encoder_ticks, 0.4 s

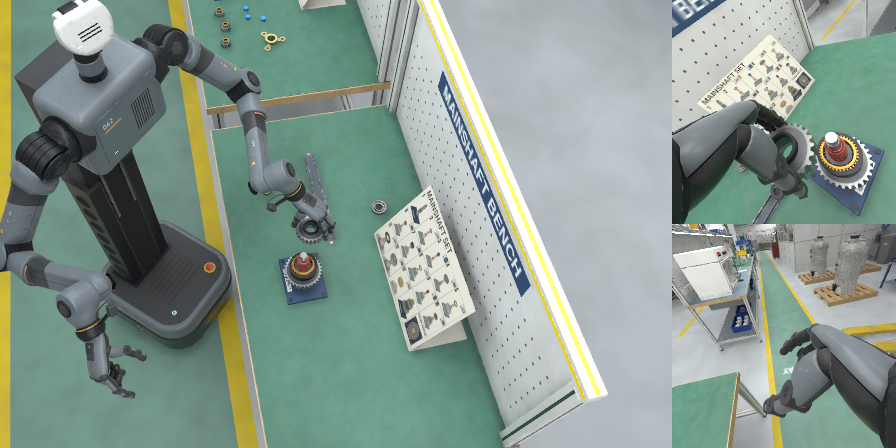R joints -12 40 18 124 19 -74 94, 516 -501 403, 62 25 -74, 29 -95 -8, 48, tips 17 2 124, 28 90 125, 6 44 75, -13 40 66. L joints 25 35 -45 100 9 -70 72, 607 142 217, 4 -10 -99, -97 -25 -1, 86, tips 17 6 124, 28 -96 126, 6 -95 125, -14 -43 56. Torso joints 861. Base. Camera 1061 -663 1922, -21 44 -87, 85 52 6
1915,2508,2254,3461,2269,1211,3118,48,17,2,124,28,90,125,6,44,75,-13,40,66,2329,2451,1532,3183,2154,1249,2862,86,17,6,124,28,-96,126,6,-95,125,-14,-43,56,861,0,0,2048

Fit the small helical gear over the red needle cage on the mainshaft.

1912,2508,2256,3461,2271,1212,3116,48,17,2,124,27,91,125,6,44,75,-13,41,66,2339,2441,1527,3182,2149,1233,2863,71,19,-27,127,27,-81,128,5,-72,123,-13,-43,56,861,0,0,2048
